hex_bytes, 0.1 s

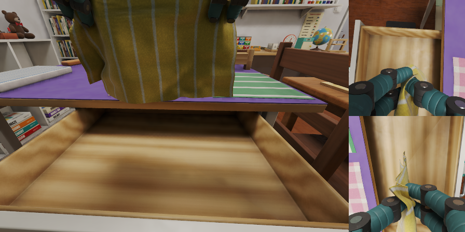R 63 -34 228, -10 99 0, -5 -1 -100, 0, tips 0 -4 146, 12 5 146, -12 6 148. L -125 -32 234, -37 93 1, 4 0 100, 0, tips 0 4 145, 12 -2 147, -12 0 147. Base. Head 3 29. Camera 917, 0 48 88, 100 0 0

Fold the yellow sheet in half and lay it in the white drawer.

8037FE808800800800FFF800800800800800800800800800801800807800800800FFF800800800800800800800800800800800800800800
